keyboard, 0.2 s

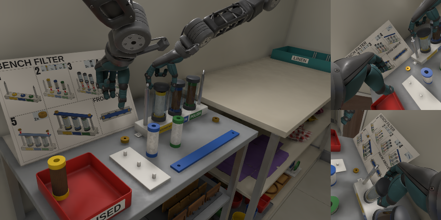R 13 318 841, 1 100 2, -98 0 19, 63, tips 15 7 124, 24 86 126, 6 86 125, -10 40 66. L -108 270 600, 0 100 1, 57 0 -82, 54, tips 15 -13 125, 24 -81 126, 6 -81 126, -10 -40 66. Base. Camera 487, 4 44 90, 100 -9 0

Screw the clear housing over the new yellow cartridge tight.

R> d1 r1 s1 q22
